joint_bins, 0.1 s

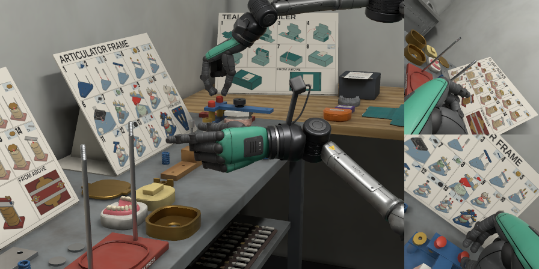R joints 117 34 -105 81 74 -62 54, 672 -137 150, 1 -1 -100, 100 -2 1, 13, tips 15 33 124, 24 61 125, 6 61 125, -10 40 66, -21 39 60. L joints 6 35 -10 130 -41 -64 154, 552 315 168, 99 -13 -1, -13 -99 -1, 63, tips 14 6 124, 15 -100 125, 6 -43 74, -10 -41 66, -21 -39 60. Torso joints 199. Base. Camera 94 1347 479, 37 -89 -27, -92 -38 -1

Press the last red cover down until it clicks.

128 128 128 128 128 128 128 17 128 128 128 128 127 128 128 127 128 128 128 128 128 128 128 128 128 128 128 128 128 128 167 128 128 128 128 128 128 128 128 128 128 128 128 128 128 128 128 128 128 128
